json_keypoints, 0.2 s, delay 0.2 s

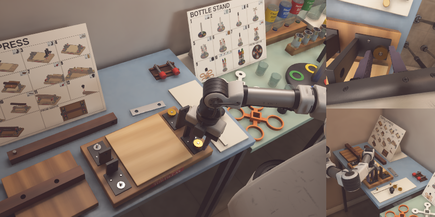R 550 -80 858, 0 0 -100, -89 -45 0, 36. Base. Camera 145 398 1666, 53 -41 -74, -50 -86 12
{"arm": {"points": [549.3, -79.6, 978.4, 574.6, -66.9, 858.5, 524.6, -92.2, 858.3]}, "base": [0.0, 0.0, 0.000]}

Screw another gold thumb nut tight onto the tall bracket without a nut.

{"arm": {"points": [549.2, -79.6, 978.3, 558.4, -75.1, 858.3, 540.6, -84.1, 858.3]}}
